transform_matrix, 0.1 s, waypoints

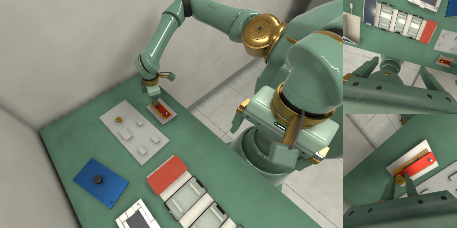R 359 -493 52, 0 0 -100, 44 90 0, 26. L 409 -52 326, 0 0 -100, 0 -100 0, 110. Base. Camera 629 -62 657, -37 -44 -82, -72 69 -5
right matrix: -0.896 0.445 -0.002 0.359 0.445 0.896 -0.004 -0.493 0.000 -0.005 -1.000 0.052; gripper: 0.026
left matrix: 1.000 0.001 -0.001 0.409 0.001 -1.000 0.001 -0.052 -0.001 -0.001 -1.000 0.326; gripper: 0.110
base: 0.000 0.000 0.000

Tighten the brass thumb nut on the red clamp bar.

right matrix: -0.539 0.842 -0.001 0.360 0.842 0.539 -0.002 -0.493 -0.002 -0.002 -1.000 0.052; gripper: 0.015
left matrix: 1.000 0.001 0.000 0.409 0.001 -1.000 0.000 -0.051 0.000 0.000 -1.000 0.326
base: 0.000 0.000 -0.001
